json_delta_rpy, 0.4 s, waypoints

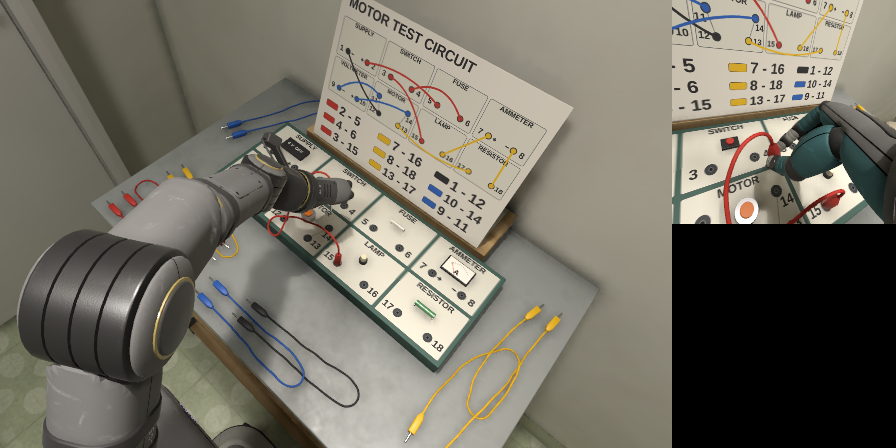R 577 203 117, 35 32 -88, 68 -74 0, 1, tips 12 29 104, 13 48 105, 6 37 53. Base. Camera 220 -93 744, 42 33 -84, 67 -74 4

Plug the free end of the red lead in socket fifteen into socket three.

{"arm": {"position": {"x": 39.4, "y": 63.9, "z": -33.1}, "rotation": {"roll": 12.9, "pitch": -14.2, "yaw": -13.7}, "grip": 0.00, "thumb": {"thumb_x": 2.3, "thumb_y": 15.6, "thumb_z": -5.8}, "index": {"index_x": 2.5, "index_y": -15.9, "index_z": -7.0}, "middle": {"middle_x": 0.0, "middle_y": 0.0, "middle_z": -0.1}}, "base": {"forward": 0.1, "left": 0.0, "turn_left": 0.0}}
